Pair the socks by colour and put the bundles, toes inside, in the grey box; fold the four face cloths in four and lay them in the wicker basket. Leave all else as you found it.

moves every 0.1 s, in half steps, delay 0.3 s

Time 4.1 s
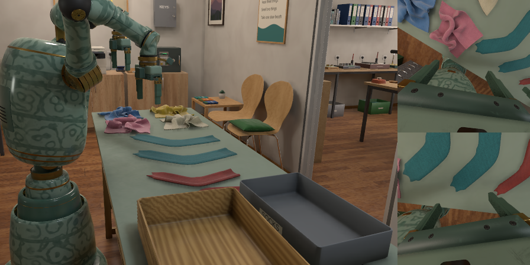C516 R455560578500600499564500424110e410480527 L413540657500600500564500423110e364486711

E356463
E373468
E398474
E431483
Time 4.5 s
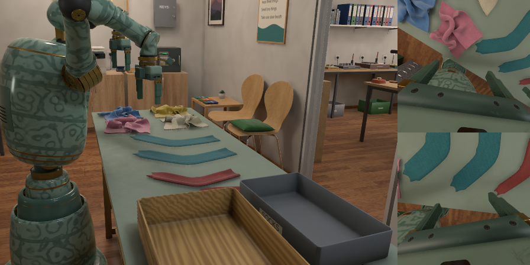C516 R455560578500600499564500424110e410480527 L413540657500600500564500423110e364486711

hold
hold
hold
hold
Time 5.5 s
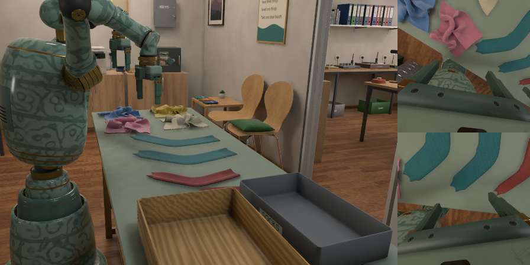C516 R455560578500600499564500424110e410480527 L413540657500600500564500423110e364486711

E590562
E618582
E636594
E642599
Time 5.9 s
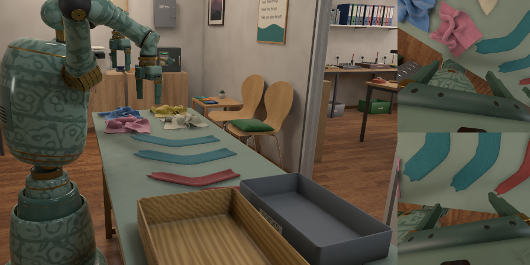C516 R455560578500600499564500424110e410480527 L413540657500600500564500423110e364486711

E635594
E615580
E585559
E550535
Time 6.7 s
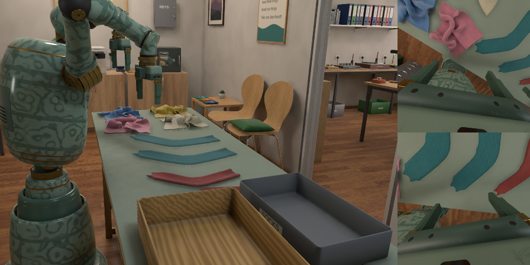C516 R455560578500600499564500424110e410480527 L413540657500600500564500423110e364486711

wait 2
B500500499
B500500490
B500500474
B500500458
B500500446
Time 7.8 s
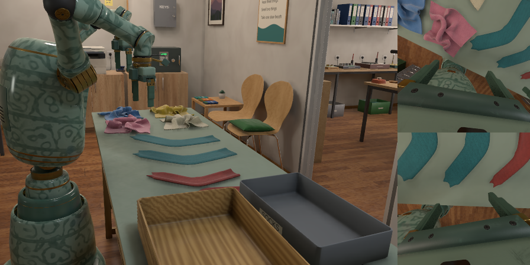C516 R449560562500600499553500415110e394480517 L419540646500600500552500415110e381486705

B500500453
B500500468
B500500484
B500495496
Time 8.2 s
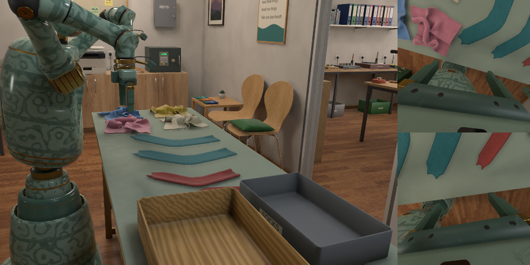C516 R438560542500600500536500407110e377480508 L424540630499600500536500407110e396486696

B500486500
B500476501
B500467500
R500500496 L500500496 B500461500
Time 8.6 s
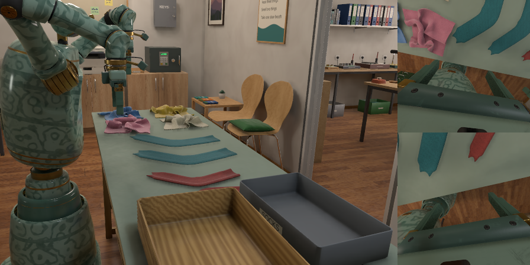C516 R435560537500600499532499405110e375480505 L425540626500600500532500405110e400486692

B500459500
B500461500
B500465500
B500473499
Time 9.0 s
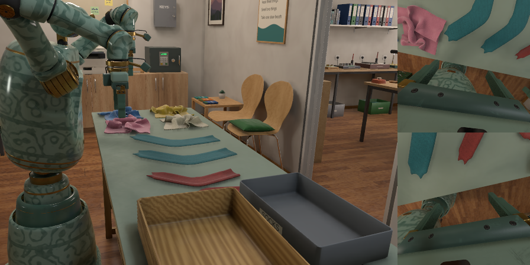C516 R440560522500600500532500405110e380480489 L430540611500600500532500405110e405486677

B500484499
hold
hold
hold
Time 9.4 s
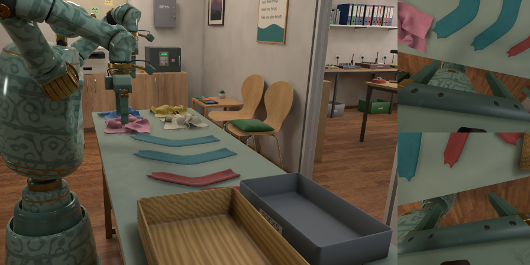C516 R444561509500600500532500405110e384480478 L434540598499600500531501405110e409486666

hold
L503532516500514496492
L506564540500528494484
L506574548500532492500
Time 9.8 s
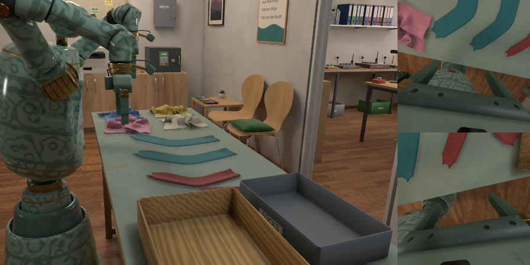C516 R444560509500600500532500405110e384480478 L434540598500600500531500405110e409486666

L506574546500532492492
L506574544500532492500
L506574544500532492493e510574558
L506574544500532492500e506582554
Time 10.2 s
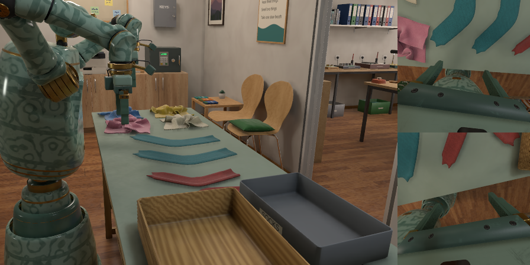C516 R445560509500600500532500405110e384480478 L436554606504600499512499401086e413498677

L506574544500530492492
L506576544500530492500
L506574544500532492492
L504574544500532492500
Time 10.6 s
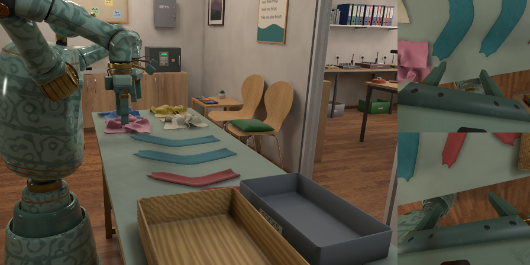C516 R444560509500600500532500405110e383481478 L437571615510599496487498401071e414516689

L506574546500532490492
L506574546500532490500
L504568542500528492500
L503540524500518496500
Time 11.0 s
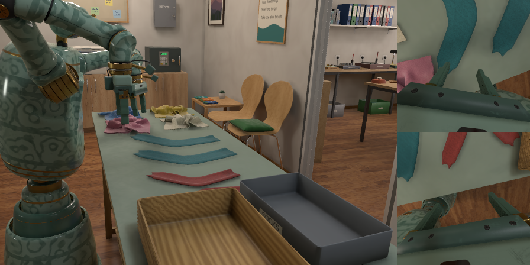C516 R444560509500600500532500405110e383481478 L439587625515599492463498407055e409534700

L500512508
hold
hold
hold
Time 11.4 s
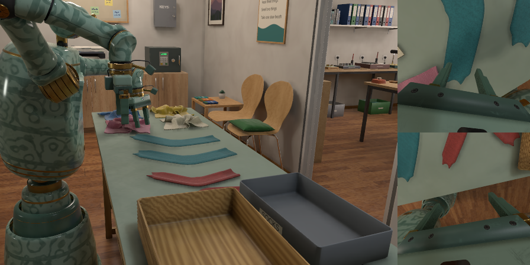C516 R444560509500600500532500405110e383481478 L440599632517598489447500415055e403544706

hold
L500498498
hold
hold
hold
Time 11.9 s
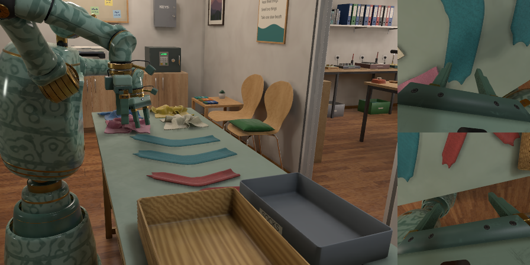C516 R444560509500600500532500405110e384481479 L440599632518598489448500415055e404543706

hold
R504500500502500500500
R510500498504502498500e505508486
R516502497506504496500e507516478
R522504497508504496500e511524474
R530506497512504493500e515534467
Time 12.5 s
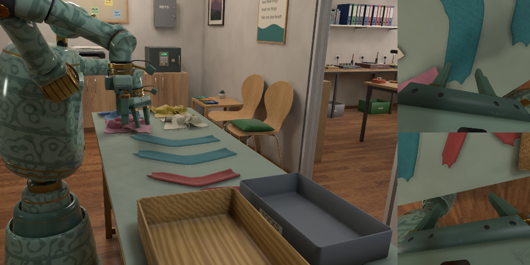C516 R445560509500600501532501405110e384482477 L440599632518598489448500415055e403543705

R536508496514506493500e516544461
R542510494516508493500e522552459
R548514496518508493500e528560457
R554518500518508493500e534568456 Le500506498
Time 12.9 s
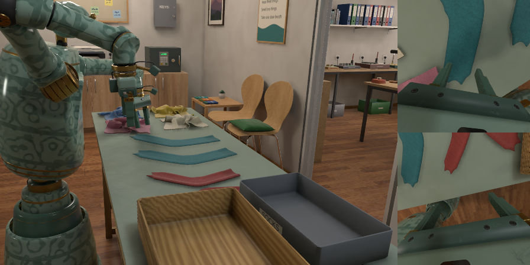C516 R451562508504600508528506404110e387489470 L440599632518598489448500415055e403543705

R558526502520510495500e542576460
R564532507520510495500e549584466
R567538515520510497500e557588474
R569544523520508499500e565594481
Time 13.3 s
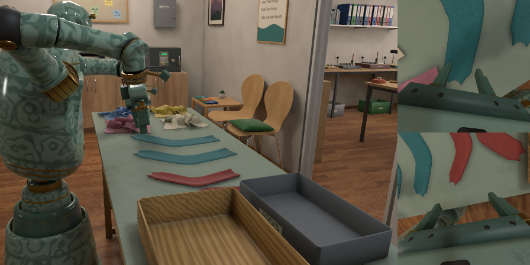C516 R462566507509597521523518404110e395504461 L440599632518598489448500415055e403544705

R574548535518508499500e574594493
R574552547516506501500e578592505
R573556561514504503500
R573558577510502504500
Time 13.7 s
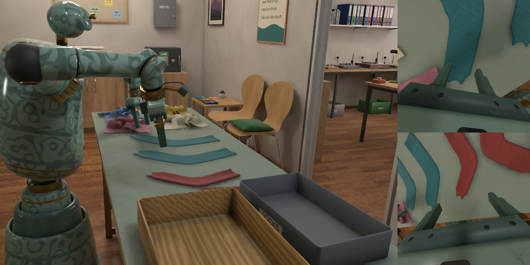C516 R477575511511593535517533407110e410524457 L440599632518598489448500415055e403544705

R570556591508502504500e592578548
R564552603506500504500e593562562
R559546616502496502500e593554576
R549542626498494500500e588548588
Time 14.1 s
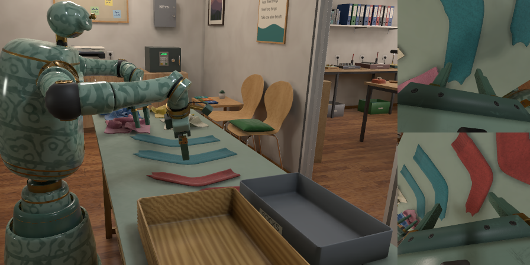C516 R493588526508590543513542410110e430544464 L440599632518598489448500415055e403544705

R542532632494494498500e584536600
R534524637492492496500e577524607
R526518637490492494500e567512611
R520510635488492493500e557502614
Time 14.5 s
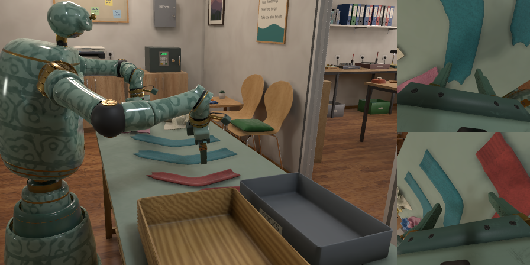C516 R506599553505590544515542411110e450554484 L440599632518598489448500415055e403544705

R512502632485490489500e547492614
R505494624485490485500e537486611
R501488618485492483500e527482609
R497484608485492483500e516478603
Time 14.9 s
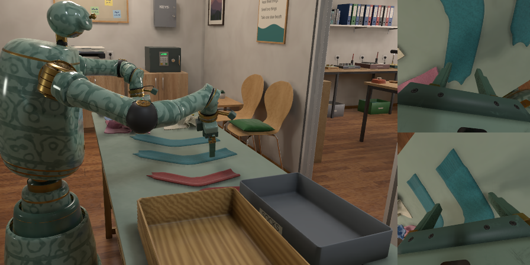C516 R511602582505593535523533409110e464555509 L440599632517598489448500415055e403544705

R494480598487494483500e508474594
R492478588489494480500e504472586
R491478578489494480500
R491478568491496482500
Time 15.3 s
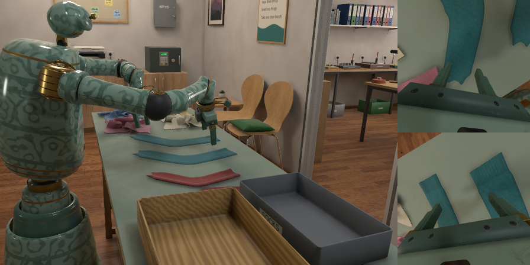C516 R512600607514596525533519407110e468550533 L440599632518598489448500415055e403544705

R490478556493496484500
R490480544493496486500
R491482534495498488500
R493488526498498490500
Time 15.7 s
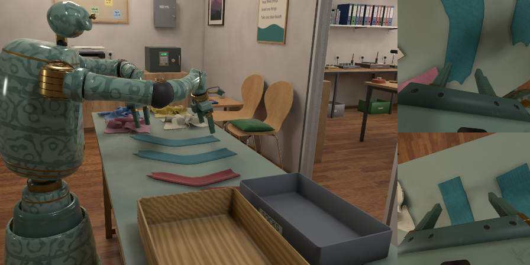C516 R510595624526595518538507408110e467545548 L440599632517598489448500415055e403544705

R497492516498498494500
hold
R498498500
hold
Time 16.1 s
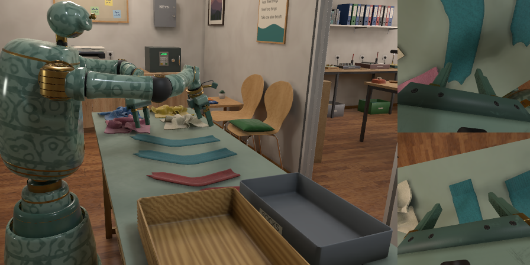C516 R509592631534593515540501408110e465544554 L440599632518598489448500415055e403544705

hold
hold
hold
hold
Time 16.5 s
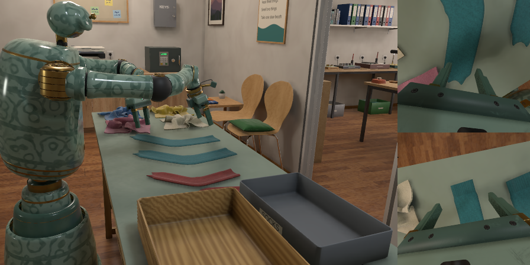C516 R509592631534593515540500408110e465543555 L440599632518598489448500415055e403544705

R498498498
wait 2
R500516500500500500485 L498510498
R500534500500500500470 L498520498500500500497
R498542500 L500526500
R498540500500500500485e498516500 L500526500
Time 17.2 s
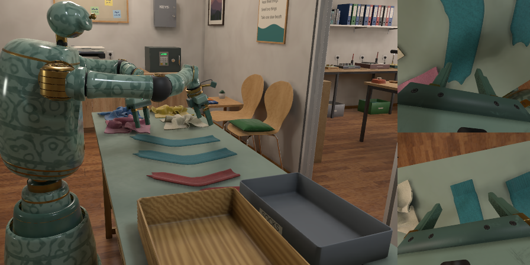C516 R509593631534593515540500408098e465544554 L440600632518598489448500415055e403545705

R498538500e498514502 L498524500
R500540500500500500485 L498524500
R500540500 L498524500
R498538500 L500522500502500500497
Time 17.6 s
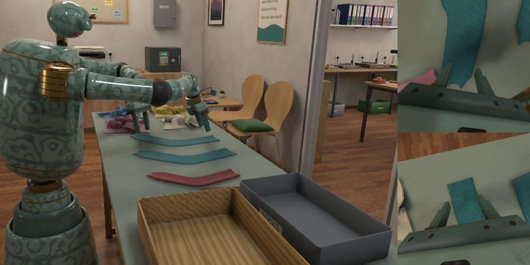C516 R509602631534593515540500408065e465548555 L440605632517598489448500415052e403549705

R498522498 L500514500500500500497
hold
L498498500500500498500
hold
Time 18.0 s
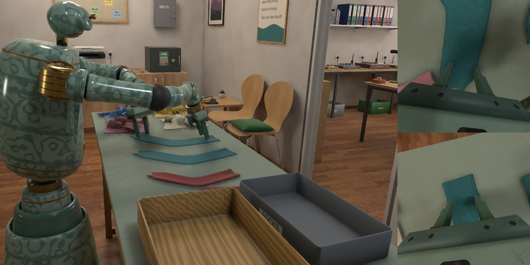C516 R509610631534593515540500408050e464552555 L440610632517598489448500415049e402552705

R500500500
hold
hold
hold
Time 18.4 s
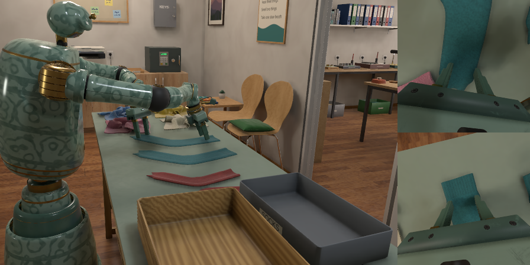C516 R509610631534593515540500408050e464552555 L440610632518598489448500415049e402552705

R498504500 L500506500
R498510500 L500510500
R500514500 L498512498
R500512498 L498512498
L500508500
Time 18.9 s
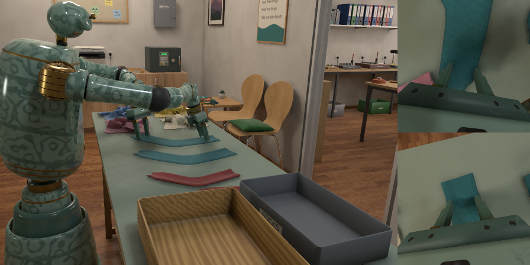C516 R509611631534593515540500408050e464553556 L440611632518598489448500415049e402553705

R500504500
R500504500
hold
hold
R500504500500502500492 L500506500500500500493
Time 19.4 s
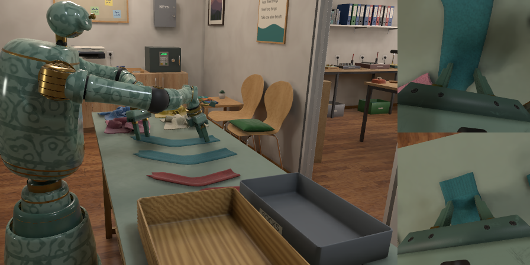C516 R509612631534593515540500409050e463554556 L440612632518598489448500415049e402554705

hold
hold
hold
R498504500502500500494 L498506500500500502493
hold
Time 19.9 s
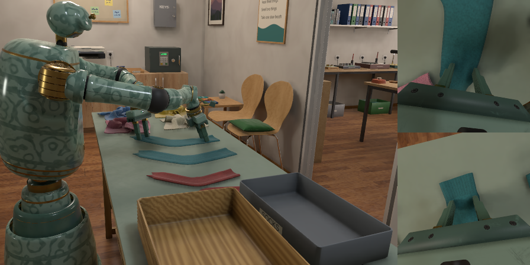C516 R509612631535593514540499408042e463554556 L440612632518598489448500415042e402554705

hold
R500504500500500502500
R500504500500500502493 L500506500500500500494
hold
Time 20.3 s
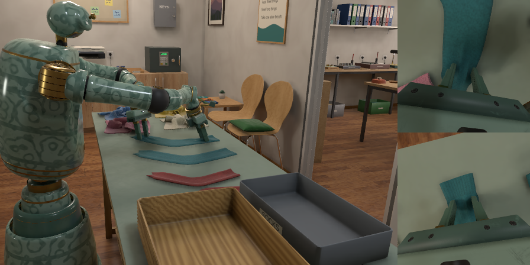C516 R509612631535592515540500408037e463554555 L440612632518598489448500415036e402554704

hold
hold
R498504502500498500494 L498506500500500500493
hold
hold
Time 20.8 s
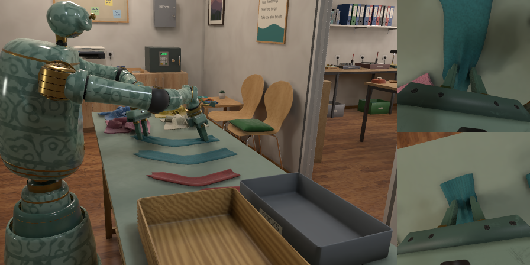C516 R509612631535593515540500408030e463554556 L440612632518598490448501415030e402554704

hold
R500504500500500502493 L498506500498500502493
hold
hold
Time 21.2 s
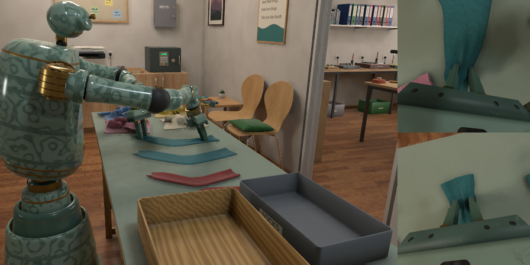C516 R509612631535593515540499408024e463554556 L440612632518598490448501415024e402554704

hold
R500504500502500500493 L498506500500500500494
hold
hold
hold
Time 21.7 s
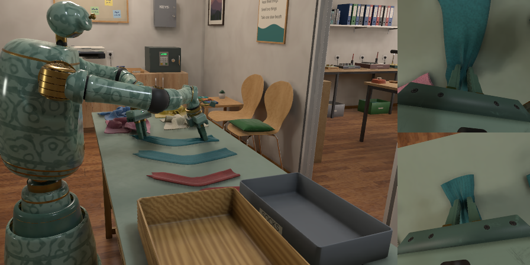C516 R509612631534593515540500409011e463554555 L440612632518598489448500415011e402554705

R500504500498502500497 L500506500500500502496
R500504500500502500497
R500504500500500500500
hold
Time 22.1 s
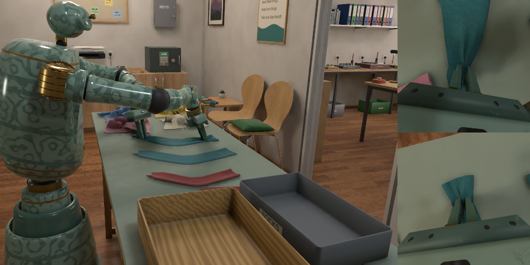C516 R509612631535593515540500408006e463554556 L440612632518598489448500415006e402554705

hold
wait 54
R500476498 L500478498500498500500
R502450496500498500500 L500452496
R502440492500498500495 L502440492500498500495
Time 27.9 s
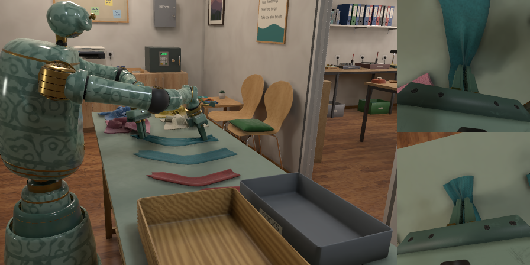C516 R509612631535593515540500408006e463554555 L440612632518598489448500415006e402554705

R501442488 L501442488
R503448488 L503448486
R505456486500498500500 L503454484
R505462482 L505462484500498500500
